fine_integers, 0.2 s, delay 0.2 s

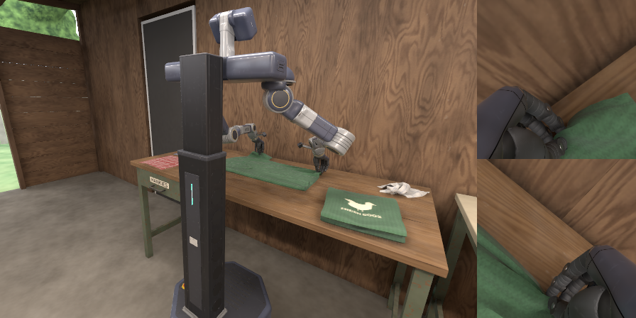R 603 -246 830, 7 0 -100, 100 -1 7, 0, tips 15 49 120, 20 60 126, 3 57 125, -12 52 122, -28 54 109. L 713 227 841, 4 0 -100, -100 0 -4, 0, tips 17 -48 121, 23 -60 126, 3 -52 124, -12 -51 122, -27 -52 109. Base. Camera -723 -620 1243, 78 57 -26, 59 -80 2
60324,-24586,82966,21921,21791,753,0,1479,4911,12013,2010,6024,12596,263,5655,12504,-1233,5204,12209,-2790,5366,10923,71342,22681,84131,-21971,22052,-495,0,1698,-4810,12075,2262,-6009,12609,333,-5233,12361,-1224,-5101,12180,-2743,-5249,10923,0,0,0

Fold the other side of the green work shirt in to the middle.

60086,-24602,83492,21858,21729,865,0,2088,8005,10016,1976,3340,11375,447,4408,11871,-1233,5125,12207,-2790,5266,10923,70955,22620,85185,-21911,21995,-492,0,2170,-7990,9963,1907,-3204,11300,451,-4370,11925,-1224,-5002,12180,-2703,-5310,10920,16,2,2
